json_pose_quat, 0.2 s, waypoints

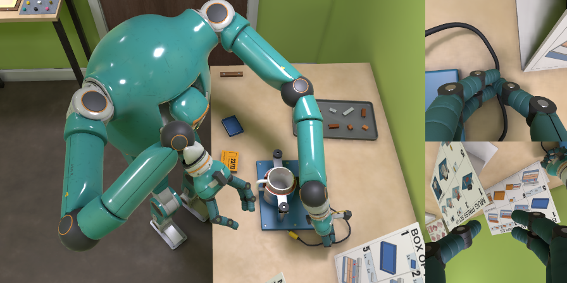R 510 -171 376, 70 9 -71, -14 99 -1, 36, tips 0 -27 146, 12 26 147, -12 26 147. L 667 77 24, 39 8 -92, 59 -78 18, 0, tips 0 4 146, 12 -3 147, -12 -7 148. Base. Camera 742 -474 1262, -39 38 -84, 71 70 -2
{"right": {"position": [0.510, -0.171, 0.376], "rotation": [0.379, -0.069, 0.923, 0.021], "gripper": 0.036, "thumb": [0.000, -0.027, 0.146], "index": [0.012, 0.026, 0.147], "middle": [-0.012, 0.026, 0.147]}, "left": {"position": [0.667, 0.077, 0.024], "rotation": [0.026, 0.922, 0.328, 0.203], "gripper": 0.000, "thumb": [0.000, 0.004, 0.146], "index": [0.012, -0.003, 0.147], "middle": [-0.012, -0.007, 0.148]}, "base": [0.000, 0.000, 0.000]}

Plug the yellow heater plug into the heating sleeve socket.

{"right": {"thumb": [0.000, -0.027, 0.145], "index": [0.012, 0.027, 0.147]}, "left": {"position": [0.664, 0.062, 0.029], "rotation": [0.027, 0.903, 0.382, 0.193], "thumb": [0.000, -0.006, 0.142], "index": [0.012, 0.005, 0.144], "middle": [-0.012, 0.002, 0.144]}}
